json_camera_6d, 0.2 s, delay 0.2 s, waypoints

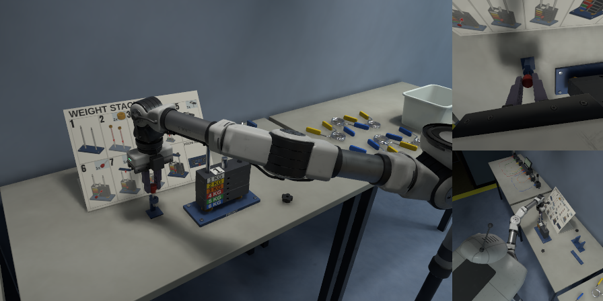R -204 99 933, -5 87 50, 77 -28 57, 20. Base. Camera 652, 4 -87 -49
{"arm": {"position": [-0.204, 0.099, 0.933], "rotation": [-0.631, -0.415, 0.655, 0.773, -0.277, 0.570], "gripper": 0.020}, "base": [0.000, 0.000, 0.000]}

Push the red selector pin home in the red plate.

{"arm": {"position": [-0.202, 0.052, 0.895], "rotation": [-0.633, -0.406, 0.659, 0.772, -0.279, 0.570], "gripper": 0.000}, "base": [0.001, 0.000, 0.000]}
